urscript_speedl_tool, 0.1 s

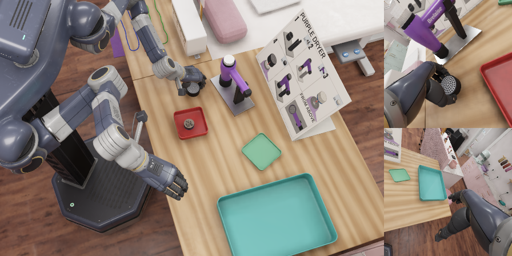R -65 1059 318, 0 100 0, 94 0 -34, 96, tips 15 -12 123, 21 106 124, 4 106 125, -13 107 122, -28 104 102. L 20 1428 816, -1 100 0, -92 -1 -40, 51, tips 15 -15 124, 22 -81 125, 4 -81 125, -12 -77 121, -28 -79 109. Base. Camera 1450, 1 91 41, 100 -1 0

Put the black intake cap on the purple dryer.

speedl(in_tool([0.000, 0.000, 0.000, 0.00, 0.00, 0.00]), a=5) # right
rq_move(0) # right
set_thumb([0.000, 0.000, 0.000]) # right
set_index([0.000, 0.000, 0.000]) # right
set_middle([0.000, 0.000, 0.000]) # right
set_ring([0.000, 0.000, 0.000]) # right
set_little([0.000, 0.000, 0.000]) # right
speedl(in_tool([-0.002, -0.001, -0.006, 0.00, 0.00, 0.00]), a=5) # left
rq_move(160) # left
set_thumb([-0.004, 0.028, 0.012]) # left
set_index([0.000, 0.000, 0.000]) # left
set_middle([0.000, 0.000, 0.000]) # left
set_ring([0.000, 0.011, 0.000]) # left
set_little([0.000, 0.012, 0.000]) # left
set_base([0.000, 0.000, 0.00])
